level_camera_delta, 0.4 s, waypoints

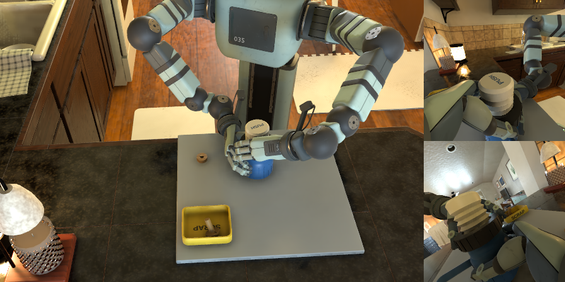R 88 832 800, 81 17 -57, -57 -2 -82, 73, tips 13 -4 105, 17 83 105, 3 81 106, -11 81 104. L 89 787 797, -10 72 69, 99 0 14, 80, tips 15 3 104, 19 -93 102, 4 -86 106, -12 -102 97. Base. Camera 1799, -2 69 72, 100 3 0

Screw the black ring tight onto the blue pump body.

R502500500500499500485t499528501i498485502m501485499r501495500 L500503500500515500484t497479501i500500501m500518500r500501501 B500500500
